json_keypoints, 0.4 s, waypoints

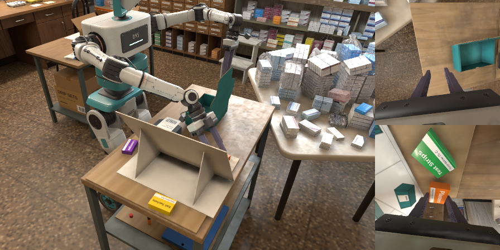R 740 -236 54, 63 -11 -76, 18 98 0, 54. L 522 293 172, 1 -21 -98, 5 -98 21, 45. Base. Camera 1050 -1058 811, -40 71 -58, 86 51 3
{"right": {"points": [663.7, -222.0, 145.3, 733.3, -272.0, 53.5, 746.5, -199.2, 53.7]}, "left": {"points": [521.0, 318.2, 288.9, 524.0, 261.2, 178.4, 520.8, 324.7, 164.7]}, "base": [0.0, 0.0, 0.000]}

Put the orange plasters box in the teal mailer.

{"right": {"points": [568.9, -194.9, 234.1, 639.0, -243.3, 142.0, 650.9, -171.8, 142.1]}, "left": {"points": [520.7, 318.3, 289.0, 523.7, 261.3, 178.6, 520.5, 324.8, 164.9]}, "base": [0.0, 0.1, 0.000]}
